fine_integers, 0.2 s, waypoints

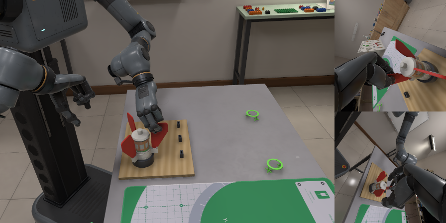R 394 -234 1022, 31 16 -94, -19 98 11, 35, tips 16 11 123, 27 81 125, 6 43 75, -13 40 67. L 510 -69 897, 38 11 -92, -41 91 -6, 0, tips 17 -38 123, 24 -53 125, 6 -53 124, -14 -43 56. Camera 888 -680 1426, -40 73 -55, 89 46 -4
39387,-23433,102219,-2407,27950,1931,3456,1629,1135,12306,2670,8137,12457,560,4345,7469,-1312,4036,6664,51020,-6895,89686,-5922,26692,359,0,1694,-3798,12310,2405,-5338,12464,560,-5289,12389,-1358,-4305,5632

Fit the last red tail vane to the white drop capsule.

39396,-23441,102216,-2407,27950,1929,3447,1643,1179,12303,2649,8160,12458,560,4347,7481,-1325,4065,6642,50976,-6966,89167,-5924,26698,357,0,1958,-5409,11703,2305,-4348,12071,560,-4526,12005,-1350,-4315,5635
